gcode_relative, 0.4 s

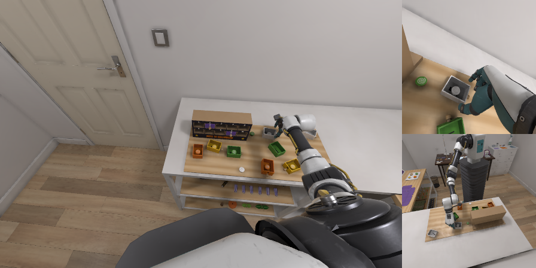R 466 -606 59, 8 12 -99, 84 -55 0, 42, tips 15 7 124, 15 86 126, 6 44 74, -10 40 66, -21 39 59. Base. Camera 63 -30 745, 59 -19 -78, -31 -95 0

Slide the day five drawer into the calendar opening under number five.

G91 G1 X0.9 Y-2.4 Z-2.2 A0.2 B0.5 C0.0 S42.6
